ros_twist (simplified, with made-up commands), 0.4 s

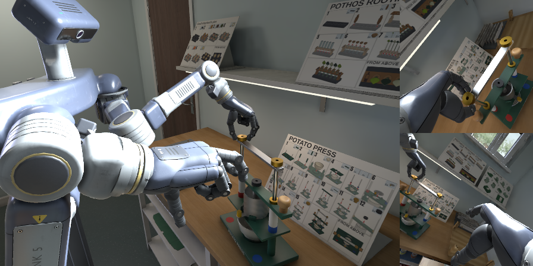R 379 -351 440, 36 24 -90, 84 34 43, 96, tips 15 -12 123, 24 105 124, 7 106 126, -10 40 66, -21 39 60. L 527 85 353, -1 0 -100, -99 15 1, 31, tips 17 -24 124, 23 -70 125, 6 -71 125, -9 -40 58, -22 -40 53. Base. Camera 358 -678 675, 4 93 -37, 100 -6 -6

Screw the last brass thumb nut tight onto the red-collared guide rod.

right_twist: {linear: {x: 0.000, y: 0.002, z: 0.000}, angular: {x: 0.00, y: 0.00, z: 0.00}}
right_gripper: {position: 0.096}
right_thumb: {thumb_x: 0.000, thumb_y: 0.000, thumb_z: 0.000}
right_index: {index_x: 0.000, index_y: 0.000, index_z: 0.000}
right_middle: {middle_x: 0.000, middle_y: 0.000, middle_z: 0.000}
right_ring: {ring_x: 0.000, ring_y: 0.000, ring_z: 0.000}
right_little: {little_x: 0.000, little_y: 0.000, little_z: 0.000}
left_twist: {linear: {x: 0.002, y: 0.000, z: 0.001}, angular: {x: 0.00, y: 0.00, z: 1.97}}
left_gripper: {position: 0.028}
left_thumb: {thumb_x: -0.003, thumb_y: -0.007, thumb_z: 0.000}
left_index: {index_x: 0.001, index_y: 0.004, index_z: 0.000}
left_middle: {middle_x: 0.000, middle_y: 0.005, middle_z: 0.000}
left_ring: {ring_x: -0.002, ring_y: 0.002, ring_z: 0.021}
left_little: {little_x: 0.001, little_y: 0.004, little_z: 0.018}
cmd_vel: {linear: {x: 0.000, y: 0.000}, angular: {z: 0.000}}
